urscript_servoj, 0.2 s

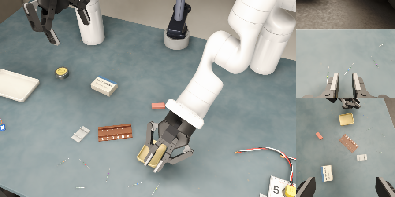R joints -3 5 -13 102 -17 65 63, 423 -185 321, 10 31 -95, 91 -40 -3, 85. L joints 18 43 -11 124 -2 -32 -6, 570 56 80, 61 -38 -69, -33 -92 21, 21. Camera 895 129 704, -63 -17 -76, -26 97 -1
servoj([-0.0574, 0.0893, -0.2252, 1.7832, -0.2990, 1.1284, 1.0945]) # right
rq_move(0) # right
servoj([0.3104, 0.7457, -0.1938, 2.1593, -0.0370, -0.5523, -0.1051]) # left
rq_move(194) # left

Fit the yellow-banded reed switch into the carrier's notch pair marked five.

servoj([-0.0579, 0.0892, -0.2250, 1.7836, -0.3001, 1.1281, 1.0958]) # right
servoj([0.4212, 0.8343, -0.1002, 2.2067, -0.1118, -0.7883, -0.0689]) # left
rq_move(195) # left
